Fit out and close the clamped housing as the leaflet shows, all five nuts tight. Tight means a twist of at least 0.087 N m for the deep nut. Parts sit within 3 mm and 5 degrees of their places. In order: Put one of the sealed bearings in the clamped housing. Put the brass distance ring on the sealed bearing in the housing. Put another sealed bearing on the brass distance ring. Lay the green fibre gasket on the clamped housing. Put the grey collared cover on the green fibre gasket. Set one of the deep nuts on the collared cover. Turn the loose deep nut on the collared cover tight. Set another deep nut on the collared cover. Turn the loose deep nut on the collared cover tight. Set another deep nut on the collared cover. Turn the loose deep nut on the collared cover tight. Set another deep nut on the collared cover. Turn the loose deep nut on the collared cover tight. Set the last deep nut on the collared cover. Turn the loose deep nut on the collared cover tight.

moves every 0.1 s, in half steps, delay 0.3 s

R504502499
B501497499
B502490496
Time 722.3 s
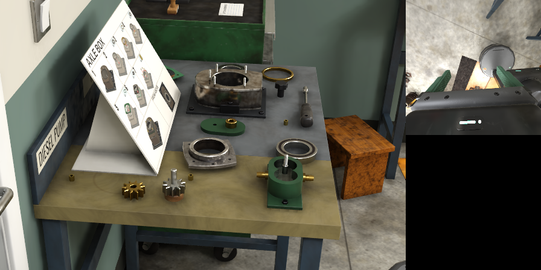C529 R656631481500600500462500593110e686537561

B504481491
B506471486
B508462482
B509454479
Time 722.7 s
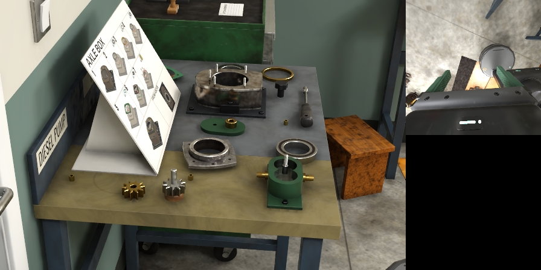C529 R653631485500600500463500593110e683537565

B510448477
B511443474
B512439472
B511436471
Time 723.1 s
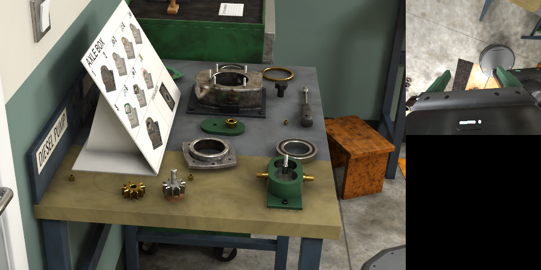C529 R632631509500600500470500595110e670537583

B512434469
B513434469
B513436471
B512440472
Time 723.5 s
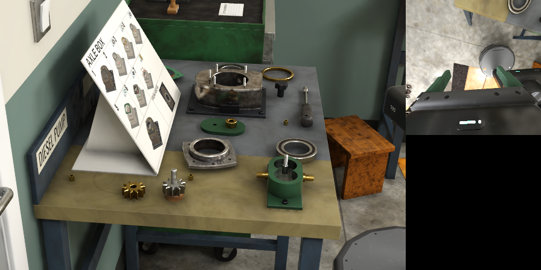C529 R612632536500600500478500598110e654537611

B511444474
B510450477
B509457480
B507465483
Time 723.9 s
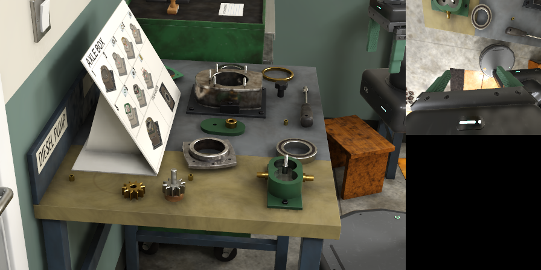C529 R591632571500600500487500599110e641537638

B506473488
B504483492
B502492496
hold
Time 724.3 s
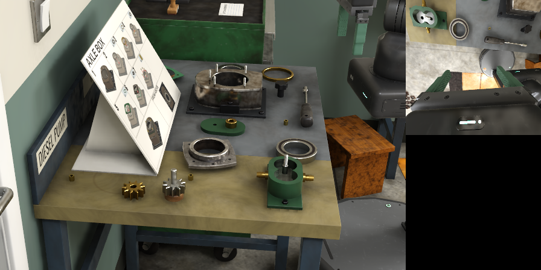C529 R582632588500600500492500600110e634537655

hold
hold
hold
R493508497
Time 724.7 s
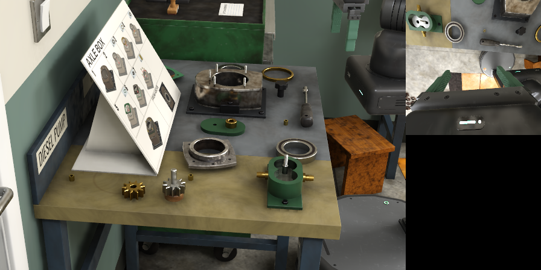C529 R581632589500600500492500600110e633537657

R483518489500500500460
R470536476500500500460
R458552466500500500460
R450562457500500500460
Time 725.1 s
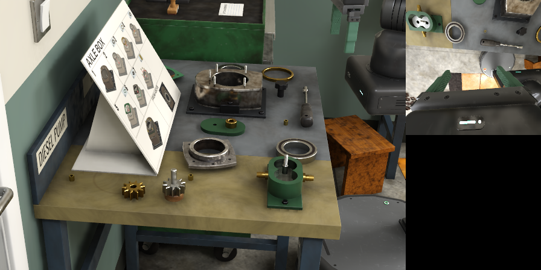C529 R579635587500600500492500600110e632538655

R446564456500500500460
R448566456498500500460
R448568458498500500462
R453572461
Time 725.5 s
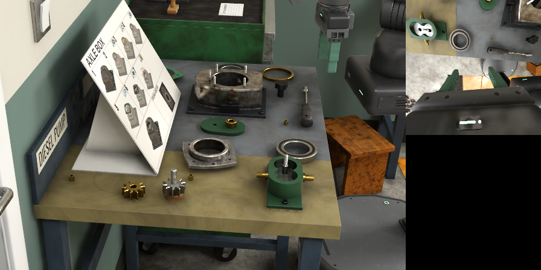C529 R569647578500600501492499600064e622545640

R460576466
R470574476
R481568486
R491552494
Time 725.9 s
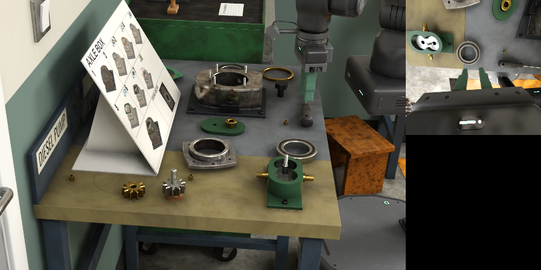C529 R559663569501600500492500600026e612555627

R498536498
R500520500
R502508502
R502500502
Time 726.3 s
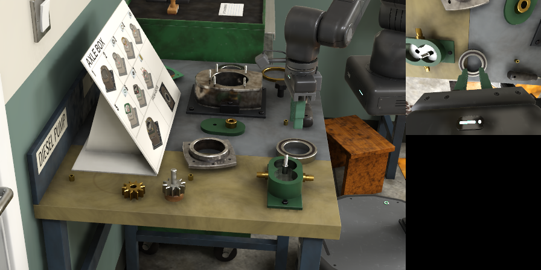C529 R556676567501600500492500600026e607561620

hold
hold
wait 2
R503496504
hold
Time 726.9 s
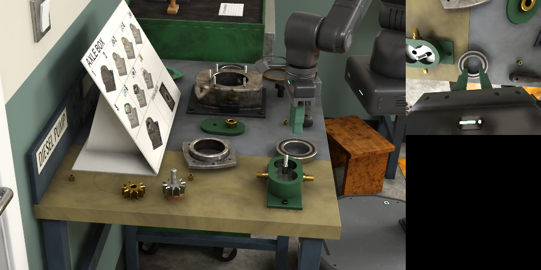C529 R556677567500600500492500600026e607562620

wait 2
R504512501
R509526502
R511540502
R509548502
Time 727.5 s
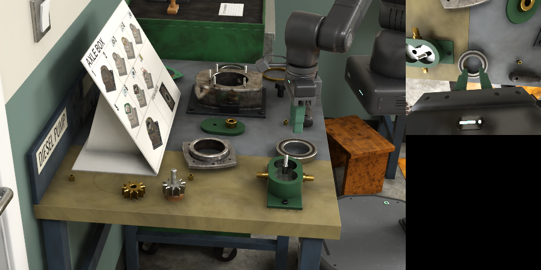C529 R556677567500600500492500600026e607562619

R505546503
R503536504
R503524504
R502514502500500500527
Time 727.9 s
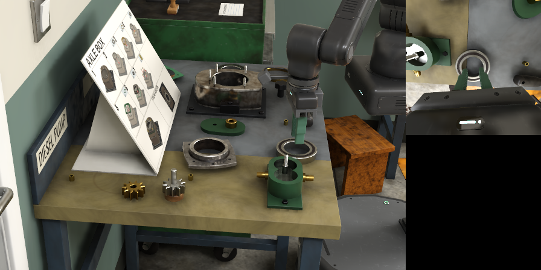C529 R558688567500600500492500600026e605566616

R500508502
R500504502
hold
hold
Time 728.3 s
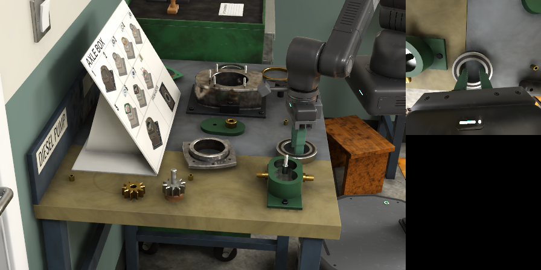C529 R558692567501600500492500600026e604568614

hold
hold
hold
hold
hold
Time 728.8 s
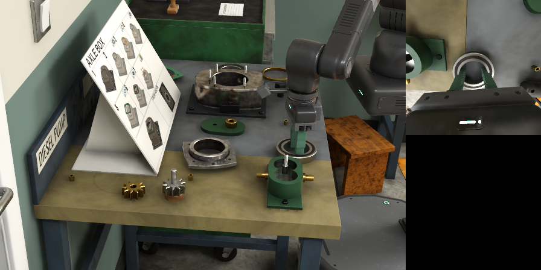C529 R558692567500600500493500600039e604568614

R502496502
R502486502
R500466502
R500436502
R499412504
R495400513500502502500
R485402528500504502500
R474418550500506500500
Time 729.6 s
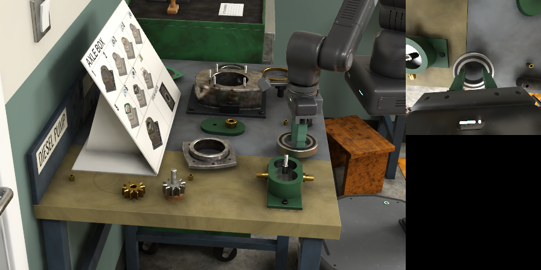C529 R558683567501600500492500600039e607562619

R464440571500506500500
R457466585500508500500
R452486590500508500500
R450496592500506500500
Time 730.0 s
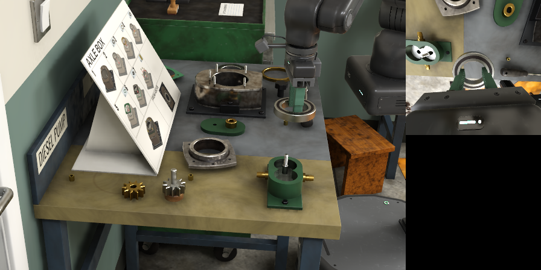C529 R553664575500600500496500600039e609554630

R452496592500506500500
R452494592500506500500
R452496594500506500500
R452498594500508500500
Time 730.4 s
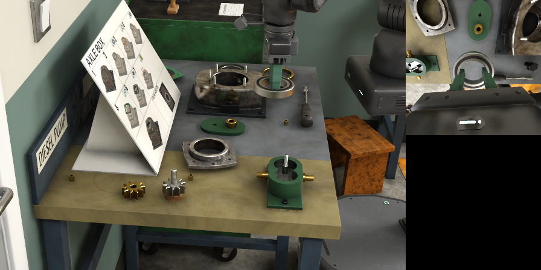C529 R542662595500600500501500600040e605551640

R452496592500508502500
R454496590
R457498585500504500500
R463500569
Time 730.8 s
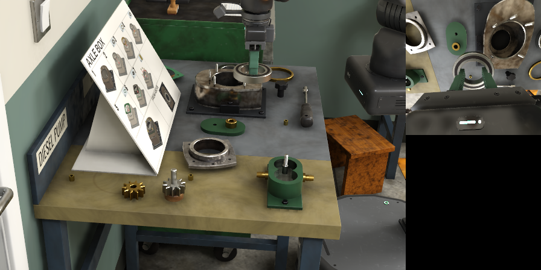C529 R531662615501600499507501600040e599550648

R472502553
R483504534
R490504522
R496502511
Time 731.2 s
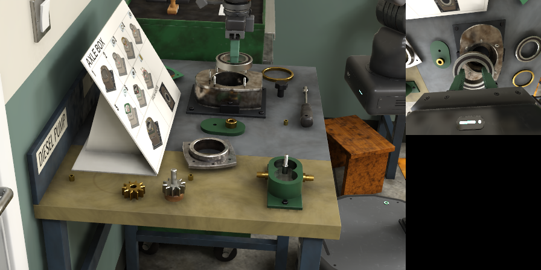C529 R521663633501600499509501600040e594551654

R499500504
hold
hold
R502496502
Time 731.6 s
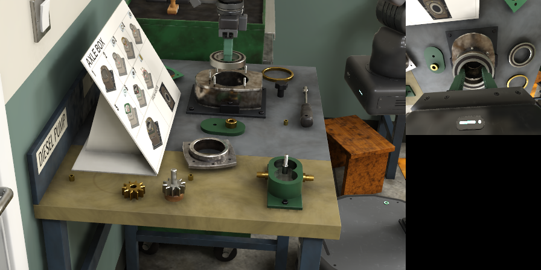C529 R519664636500600500509500600040e592551655

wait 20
R509506502
R516516501
R515528501
R508534500
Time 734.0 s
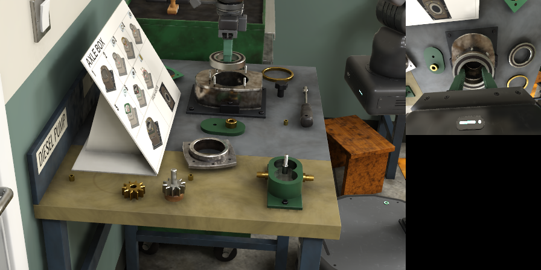C529 R519664636500600500509500600040e592552655

R504532501
R504524501
R502520502
R502522502
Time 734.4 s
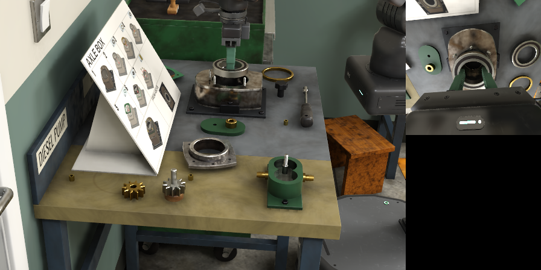C529 R521672636500600500509500600040e590554653

R502530502
R502536502
R502538502
R502534502
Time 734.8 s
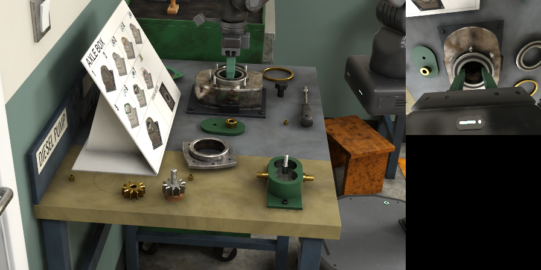C529 R521679636500600500509500600040e587556651

R502522502
R502512502
R502504502
hold
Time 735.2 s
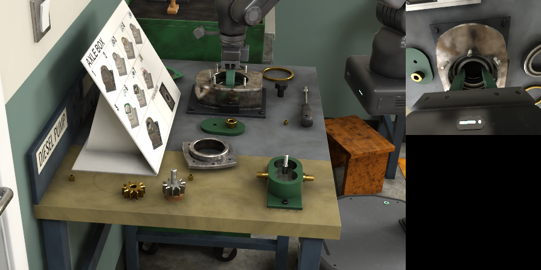C529 R521687636500600500509500600040e583560649

hold
hold
hold
R502498502500500500490
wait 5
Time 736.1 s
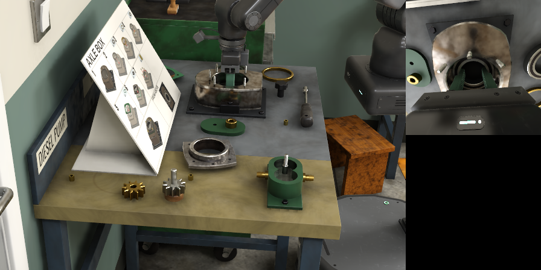C529 R521688636500600500509500600040e582560649

R500490502
R500476502
R500450502
R502422502
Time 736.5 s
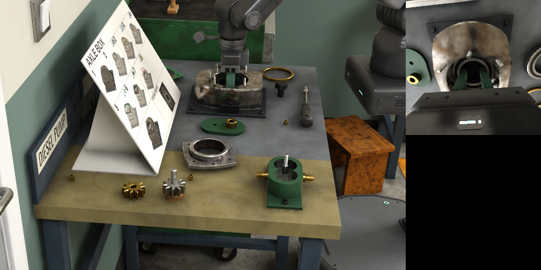C529 R521687636500600500509500600030e583560649

R513410512500500500515
R527414531
R545434556
R560464573
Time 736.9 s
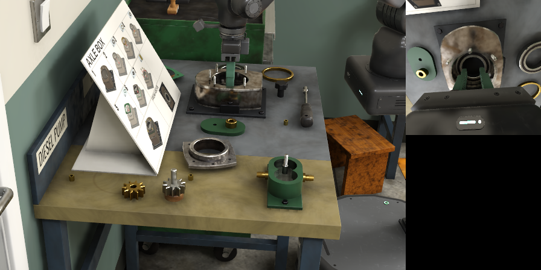C529 R522672636500600500509500600030e591553654

R568486582
R569494586
R571498585
R571500585
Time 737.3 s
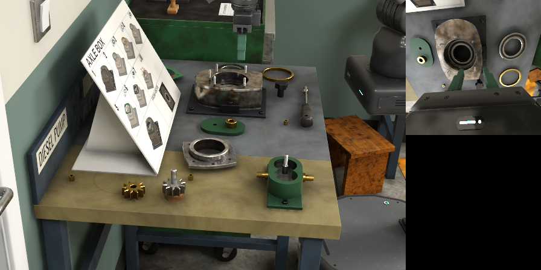C529 R532663649500600500509500600045e603544664

R568508582
R566524578
R555546566
R539566547
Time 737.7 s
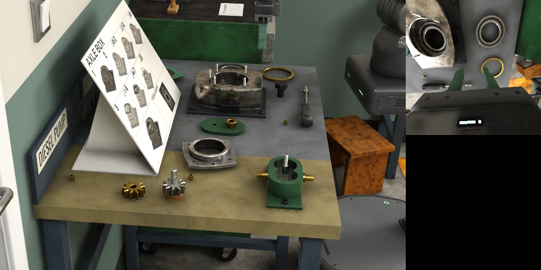C529 R549663670500600499509501600045e614539672

R522570526
R511558512
R505538503
R502520502
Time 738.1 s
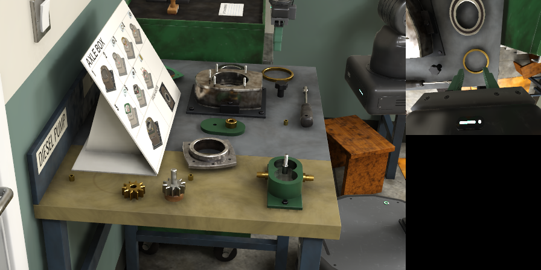C529 R558676681500600499509500600045e608540674

R500508500
hold
hold
R502498500
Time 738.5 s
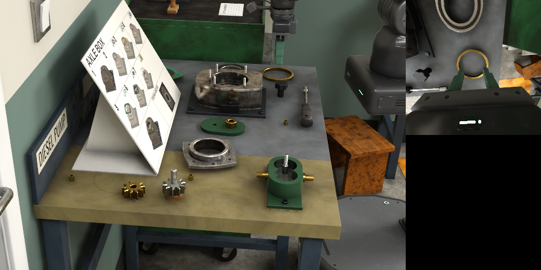C529 R558682681500600500509500600045e603543673

hold
hold
hold
R502500500
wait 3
R502514498
R502530498
R502538500
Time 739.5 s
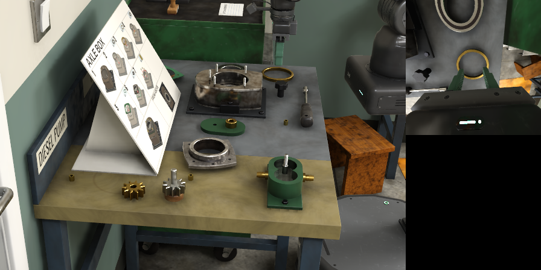C529 R558682681500600500509500600045e603543673

R502540500
R502530500
R502516500500500502527
R502506502
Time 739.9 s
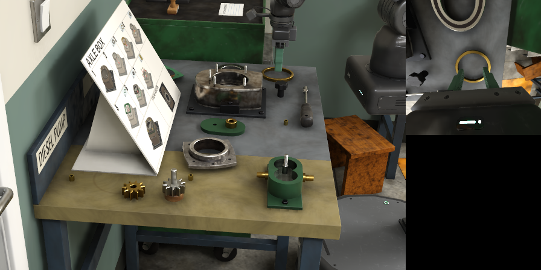C529 R559689681501600500509500600045e595547672

R502504502500500500500
hold
hold
hold
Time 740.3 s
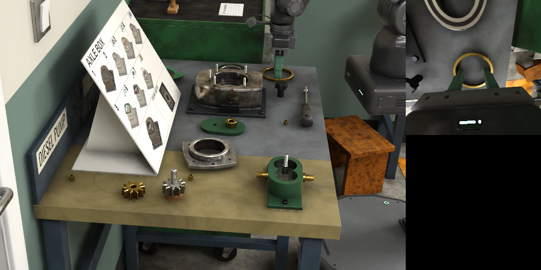C529 R559693681500600500509500600048e592548671

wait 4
R502498500
R502486500
R500466500
R500436500
